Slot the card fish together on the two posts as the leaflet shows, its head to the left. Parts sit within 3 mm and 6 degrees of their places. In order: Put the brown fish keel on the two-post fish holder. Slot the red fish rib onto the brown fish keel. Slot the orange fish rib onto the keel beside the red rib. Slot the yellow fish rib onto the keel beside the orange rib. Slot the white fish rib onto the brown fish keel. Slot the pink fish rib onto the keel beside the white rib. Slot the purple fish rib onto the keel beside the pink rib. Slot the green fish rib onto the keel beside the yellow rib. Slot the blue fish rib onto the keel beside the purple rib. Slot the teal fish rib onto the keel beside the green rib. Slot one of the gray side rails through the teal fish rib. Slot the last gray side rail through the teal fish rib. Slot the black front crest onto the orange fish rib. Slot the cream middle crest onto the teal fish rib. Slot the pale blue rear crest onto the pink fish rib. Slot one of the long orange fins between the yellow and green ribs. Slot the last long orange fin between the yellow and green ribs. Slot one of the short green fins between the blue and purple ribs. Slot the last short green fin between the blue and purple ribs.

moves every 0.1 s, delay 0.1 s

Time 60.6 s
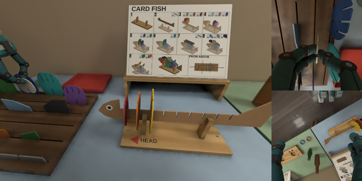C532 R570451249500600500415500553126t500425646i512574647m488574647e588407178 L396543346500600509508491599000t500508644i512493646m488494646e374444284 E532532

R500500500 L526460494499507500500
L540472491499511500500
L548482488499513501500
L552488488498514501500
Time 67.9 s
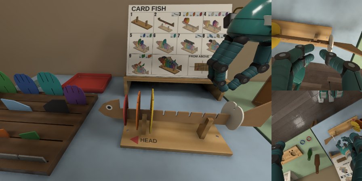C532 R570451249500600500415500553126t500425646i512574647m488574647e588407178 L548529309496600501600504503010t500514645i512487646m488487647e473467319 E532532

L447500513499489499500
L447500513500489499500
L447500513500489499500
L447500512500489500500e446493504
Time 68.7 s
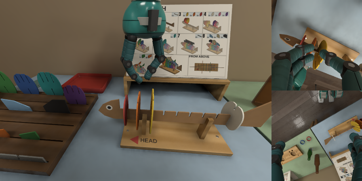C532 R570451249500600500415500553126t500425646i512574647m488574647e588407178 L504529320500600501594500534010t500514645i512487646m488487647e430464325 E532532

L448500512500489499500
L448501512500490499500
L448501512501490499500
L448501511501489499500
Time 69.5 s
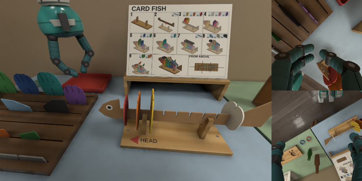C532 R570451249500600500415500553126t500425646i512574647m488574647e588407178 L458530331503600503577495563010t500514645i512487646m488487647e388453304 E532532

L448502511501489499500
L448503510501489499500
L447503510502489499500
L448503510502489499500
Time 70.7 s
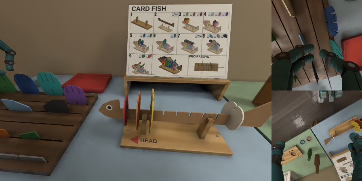C532 R570451249500600500415500553126t500425646i512574647m488574647e588407178 L387534344503599511537489592010t500514645i512487646m488487647e372438275 E532532

L448504510502489500500
L447503509501489500500
L448506509501490499500
L450511509502490499500
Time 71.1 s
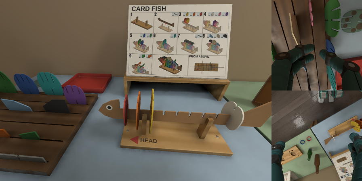C532 R570451249500600500415500553126t500425646i512574647m488574647e588407178 L364536348502599513520486597010t500514645i512487646m488487647e372440277 E532532

L460517507502492500500
L476523504501495501500
L490523502
L497517500500499501500
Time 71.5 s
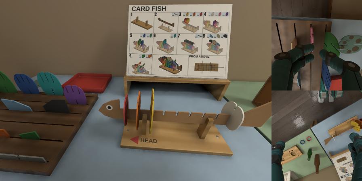C532 R570451249500600500415500553126t500425646i512574647m488574647e588407178 L346544351502599515509485598010t500514645i512487646m488487647e374448286 E532532

L499510500
hold
hold
hold
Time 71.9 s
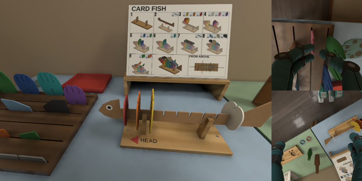C532 R570451249500600500415500553126t500425646i512574647m488574647e588407178 L346548351501599515508485598010t500514645i512487646m488487647e374449287 E532532

L502507498
L503513496
L502513496
L500509499
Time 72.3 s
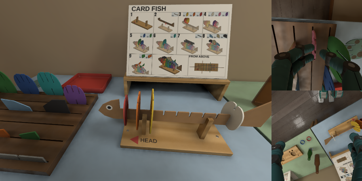C532 R570451249500600500415500553126t500425646i512574647m488574647e588407178 L346551351501599515508485598010t500514645i512487646m488487647e374450288 E532532

hold
hold
hold
Lt500495500i500504500m500505500
hold
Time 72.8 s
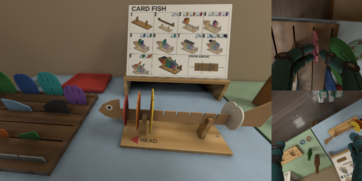C532 R570451249500600500415500553126t500425646i512574647m488574647e588407178 L346553350501599516508484598010t500514645i512487646m488487647e375451289 E532532

L500501500t500495500i500504500m500505500
Lt500495500i500504500m500505500
Lt500499500i500504500m500501500
L500500500i500505500
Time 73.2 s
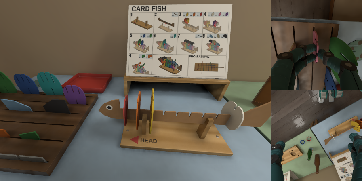C532 R570451249500600500415500553126t500425646i512574647m488574647e588407178 L346553350501599516508484598001t500509646i512491647m488492647e375451289 E532532

Lt500494497i500503498m500505497
Lt500488494i500506497m500509496
L500494500t500483492i500509495m500512495
L500483500
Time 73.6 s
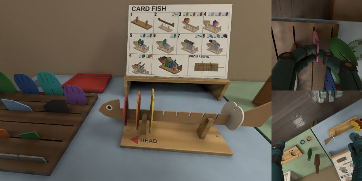C532 R570451249500600500415500553126t500425646i512574647m488574647e588407178 L346553350501599515508485598000t500509645i512492646m488493646e375451289 E532532

L500469500t500486493m500512495
L501457501
L508453499499502499500i500510495e494482477
L521457496499505500500e493483474
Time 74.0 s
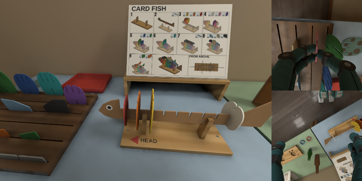C532 R570451249500600500415500553126t500425646i512574647m488574647e588407178 L346541350501599516508484598000t500507645i512492646m488492647e373445283 E532532

L535467495499508500500
L546480493498510500500
L552490491498511501500
L554494491499512501500
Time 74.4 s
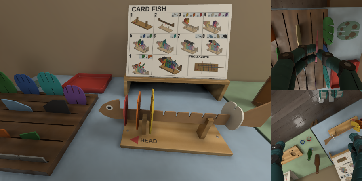C532 R570451249500600500415500553126t500425646i512574647m488574647e588407178 L361526348502599514519486597000t500507645i512492646m488492647e371438273 E532532

L554494491499512500500
L553494491498512500500
L553494491498512500500e500502502
L554495491498512500500
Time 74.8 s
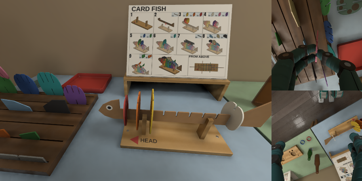C532 R570451249500600500415500553126t500425646i512574647m488574647e588407178 L387523343502599511539489592000t500507645i512492646m488492647e372435270 E532532

L554494492498511500500
L553494491498511500500
L554494491498512500500
L553495491498512500500
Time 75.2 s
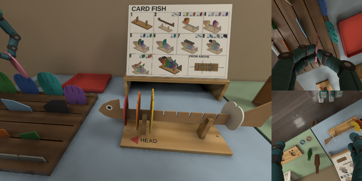C532 R570451249500600500415500553126t500425646i512574647m488574647e588407178 L411520339503600508554491584000t500507645i512492646m488492647e373437276 E532532

L553495492499512501500
L553495491499512501500
L554495491498512500500
L554495491498512500500
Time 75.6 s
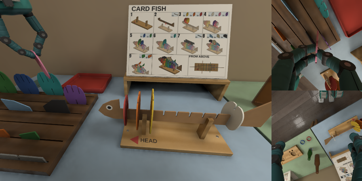C532 R570451249500600500415500553126t500425646i512574647m488574647e588407178 L435518335503600506569494572000t500507645i512492646m488492647e377443288 E532532

L553496490499512501500
L553496489499511501500e528518538
L553497489499511501500e534516538
L554497489499512501500
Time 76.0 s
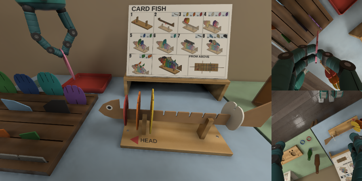C532 R570451249500600500415500553126t500425646i512574647m488574647e587407178 L459516330502600503580496559000t500507645i512492646m488492647e390452305 E532532

L553499489499512501500
L553498489499512501500
L553499488499512501500
L553499487500512501500
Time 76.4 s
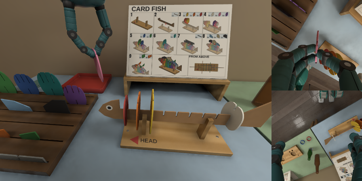C532 R570451249500600500415500553126t500425646i512574647m488574647e588407178 L480516326501600502589498545000t500507645i512492646m488492647e405457316 E532532

L553500486500511501500e554506518
L553500487500511501500
L553500487500512501500
L553500487500512501500
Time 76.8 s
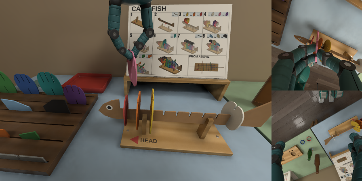C532 R570451249500600500415500553126t500425646i512574647m488574647e588407178 L506515319499600501596501527000t500507645i512492646m488492647e436461325 E532532

L553500486499512501500
L553500486499512501500
L553500487500512501500
L553500487500512500500
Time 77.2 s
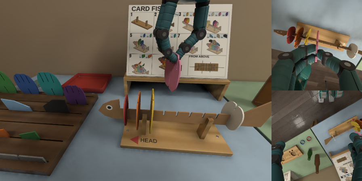C532 R570451249500600500415500553126t500425646i512574647m488574647e588407178 L527515313496600500599504511000t500507645i512492646m488492647e455462324 E532532

L552503487500511500500t500488494i500511495m500513494
L550509487500511501500
L540516490500509500500
L523524494501505500500
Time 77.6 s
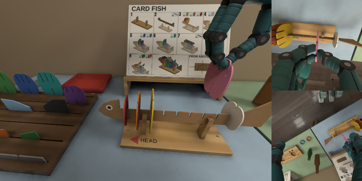C532 R570451249500600500415500553126t500425646i512574647m488574647e588407178 L552518307494600500599506491000t500507645i512492646m488493647e483464314 E532532

L509524498501502499500
L502518500
L500510500
L500504500
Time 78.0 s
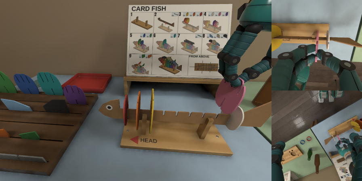C532 R570451249500600500415500553126t500425646i512574647m488574647e588407178 L556526306494600501599506488000t500507645i512492646m488493647e485468313 E532532

L500501500500500500500
L500500500
hold
L500502500499500500500
L499506500497500500500
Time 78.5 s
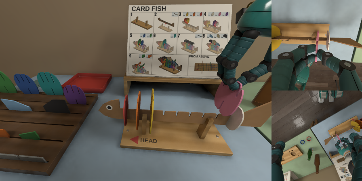C532 R570451249500600500415500553126t500425646i512574647m488574647e588407178 L556527306494600501599506488000t500507645i512492646m488493647e485469313 E532532

L499510500497500501500
L499512500
L500514499
L500516499
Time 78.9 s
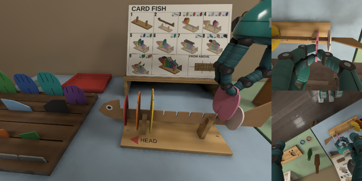C532 R570451249500600500415500553126t500425646i512574647m488574647e588407178 L556531306494600498599506488000t500507645i512492646m488493647e485471313 E532532

L500517500
L500515500
L500511500
L500509500
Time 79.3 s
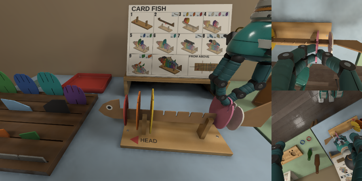C532 R570451249500600500415500553126t500425646i512574647m488574647e588407178 L556539306493600498599506488000t500507645i512492646m488493647e485475312 E532532

L500507500
L500504500
L500501500
hold
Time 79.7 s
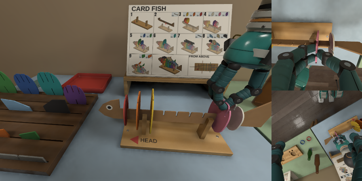C532 R570451249500600500415500553126t500425646i512574647m488574647e588407178 L556541306493600498599506488000t500507645i512492646m488493647e485476312 E532532

hold
Lt500494497i500506497m500507497
Lt500499500i500501500m500501500
Lt500501500i500498500m500498500
Lt500502500i500497500m500497500
Lt500504500i500496500m500496500
hold
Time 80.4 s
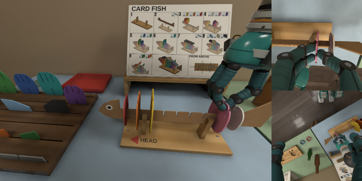C532 R570451249500600500415500553126t500425646i512574647m488574647e588407178 L556541306494600498599506488003t500509645i512490646m488490647e485476312 E532532

Lt500503500i500499500m500497500
Lt500502500i500499500
hold
L500499500t500501500
L500497500t500501500
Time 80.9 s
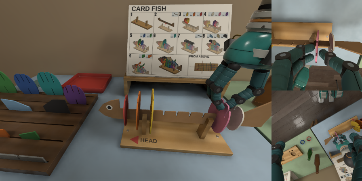C532 R570451249500600500415500553126t500425646i512574647m488574647e588407178 L556541306494600498599506488009t500513645i512488646m488487647e485476312 E532532

L500496500
L500490500
L500481500
L490480503500496500500
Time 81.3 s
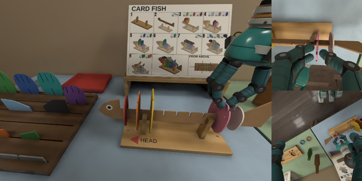C532 R570451249500600500415500553126t500425646i512574647m488574647e588407178 L556537306494600498599506488010t500514645i512487646m488487647e485474312 E532532

L473488508500490500500
L461495513500484500500
L456498515500482500500
L454498515500482501500
